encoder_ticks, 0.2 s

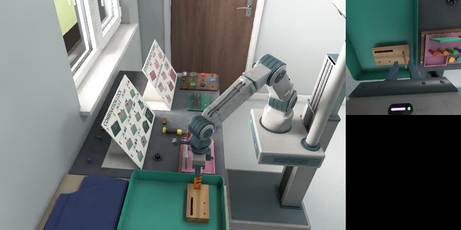R joints -57 39 -15 77 11 64 40, 465 443 150, 0 1 -100, 1 -100 -1, 27. Torso joints 469. Base. Camera 492 1189 1005, 7 -79 -61, -100 -9 0
1403,2497,1878,2927,2170,2779,2500,27,469,0,0,2048

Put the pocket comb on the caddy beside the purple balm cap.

1404,2509,1882,2943,2173,2751,2499,27,469,0,0,2048
